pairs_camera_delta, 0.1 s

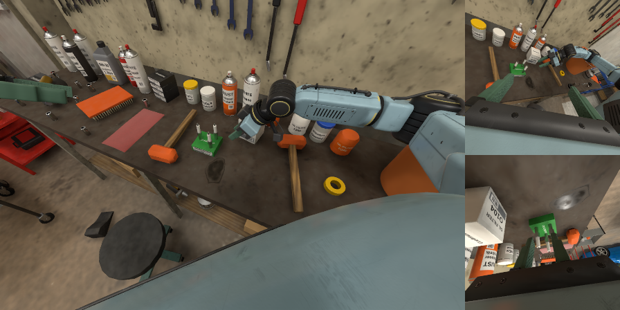R 9 -78 581, -54 29 79, -41 73 -55, 33. L -304 -109 299, 77 -6 63, 61 33 -72, 110. Camera 549, 0 -60 -80

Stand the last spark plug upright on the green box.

R: position x=+4 y=+1 z=-8 rotation rx=-0.2 ry=+0.0 rz=-0.1 | L: position x=+0 y=+0 z=+0
